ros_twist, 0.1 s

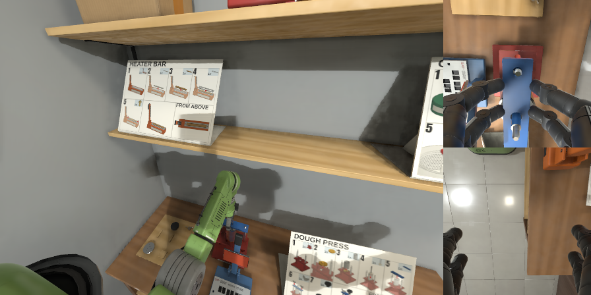R 219 -582 233, 0 0 -100, 100 3 0, 126, tips 18 -74 147, 18 74 147, -18 74 147, -18 -74 147. L 539 143 222, 0 0 -100, 100 2 0, 28, tips 18 21 146, 18 -22 146, -18 -22 146, -18 22 146. Base. Camera 119 27 872, 82 28 -49, 32 -95 0

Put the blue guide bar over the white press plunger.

right_twist: {linear: {x: 0.000, y: 0.000, z: 0.000}, angular: {x: 0.00, y: 0.00, z: 0.00}}
right_gripper: {position: 0.126}
right_thumb: {thumb_x: 0.000, thumb_y: 0.000, thumb_z: 0.000}
right_index: {index_x: 0.000, index_y: 0.000, index_z: 0.000}
right_middle: {middle_x: 0.000, middle_y: 0.000, middle_z: 0.000}
right_ring: {ring_x: 0.000, ring_y: 0.000, ring_z: 0.000}
left_twist: {linear: {x: 0.001, y: 0.001, z: -0.016}, angular: {x: 0.00, y: 0.00, z: 0.00}}
left_gripper: {position: 0.013}
left_thumb: {thumb_x: 0.000, thumb_y: 0.000, thumb_z: 0.000}
left_index: {index_x: 0.000, index_y: 0.000, index_z: 0.000}
left_middle: {middle_x: 0.000, middle_y: 0.000, middle_z: 0.000}
left_ring: {ring_x: 0.000, ring_y: 0.000, ring_z: 0.000}
cmd_vel: {linear: {x: 0.000, y: 0.000}, angular: {z: 0.00}}
